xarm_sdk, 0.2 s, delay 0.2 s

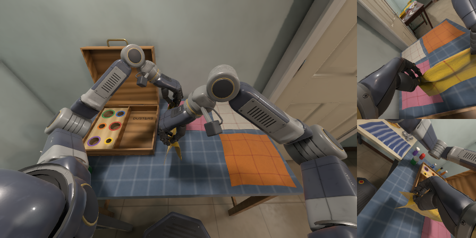R 340 97 182, 0 0 -100, -21 98 1, 0, tips 17 50 120, 23 61 125, 5 58 124, -13 54 122, -28 56 109. L 527 150 179, 2 -6 -100, -37 93 -6, 0, tips 18 -45 122, 26 -58 125, 4 -57 124, -13 -53 122, -28 -55 109. Base. Head 14 46. Camera 112 21 534, 67 17 -72, 25 -97 0
right.set_servo_cartesian([339.8, 97.1, 181.7, 179.7, -0.2, -167.7])
right.set_gripper_position(0)
right.move_thumb(17.4, 49.9, 119.5)
right.move_index(23.4, 61.4, 125.3)
right.move_middle(4.7, 57.5, 124.5)
right.move_ring(-12.6, 54.4, 121.8)
right.move_little(-28.0, 56.3, 109.2)
left.set_servo_cartesian([526.7, 150.2, 178.7, -176.5, -0.1, -158.4])
left.set_gripper_position(0)
left.move_thumb(18.3, -45.4, 121.5)
left.move_index(26.1, -58.3, 125.1)
left.move_middle(3.5, -56.6, 123.8)
left.move_ring(-12.7, -53.1, 121.7)
left.move_little(-27.5, -55.1, 109.4)
base.move(0.0, 0.0, 0.0)
head.move(14.2, 45.9)

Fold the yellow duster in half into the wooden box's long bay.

right.set_servo_cartesian([362.4, 114.6, 177.0, 180.2, 0.2, -167.2])
right.set_gripper_position(3)
right.move_thumb(19.7, 71.4, 105.7)
right.move_index(20.1, 40.1, 116.3)
right.move_middle(5.0, 49.3, 120.3)
right.move_ring(-12.6, 54.3, 121.7)
right.move_little(-28.0, 56.2, 109.2)
left.set_servo_cartesian([550.6, 170.0, 174.8, -177.5, 0.0, -158.9])
left.set_gripper_position(3)
left.move_thumb(19.9, -73.4, 105.2)
left.move_index(19.8, -38.5, 116.4)
left.move_middle(4.3, -48.5, 120.0)
left.move_ring(-12.7, -53.7, 121.7)
base.move(-0.1, -0.1, 0.0)
